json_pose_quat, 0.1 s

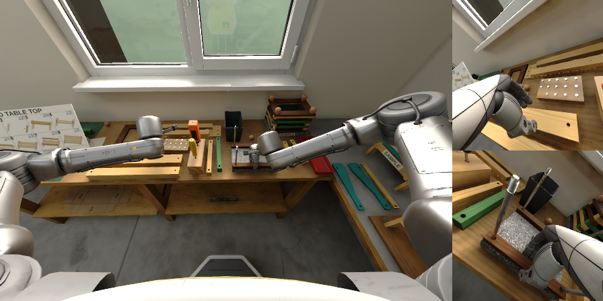R 585 -139 49, -19 -2 -98, 98 7 -19, 28, tips 15 28 133, 24 72 135, 6 71 135, -11 70 131. L 624 318 123, 0 0 -100, -77 -63 0, 35, tips 14 -25 134, 25 -76 135, 7 -76 135, -11 -77 132. Base. Head 0 49. Camera 134 1 667, 66 0 -75, 0 -100 0
{"right": {"position": [0.585, -0.139, 0.049], "rotation": [0.061, -0.677, -0.730, 0.071], "gripper": 0.028, "thumb": [0.015, 0.028, 0.133], "index": [0.024, 0.072, 0.135], "middle": [0.006, 0.071, 0.135], "ring": [-0.011, 0.070, 0.131]}, "left": {"position": [0.624, 0.318, 0.123], "rotation": [0.001, 0.904, -0.428, -0.001], "gripper": 0.035, "thumb": [0.014, -0.025, 0.134], "index": [0.025, -0.076, 0.135], "middle": [0.007, -0.076, 0.135], "ring": [-0.011, -0.077, 0.132]}, "base": [0.000, 0.000, 0.000], "head": [0.000, 0.849]}

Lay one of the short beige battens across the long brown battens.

{"right": {"position": [0.586, -0.141, 0.070], "rotation": [0.061, -0.673, -0.734, 0.069], "gripper": 0.029, "thumb": [0.015, 0.027, 0.133], "index": [0.025, 0.073, 0.135], "middle": [0.006, 0.073, 0.135], "ring": [-0.011, 0.072, 0.131]}, "left": {"thumb": [0.015, -0.025, 0.134], "ring": [-0.012, -0.078, 0.132]}}
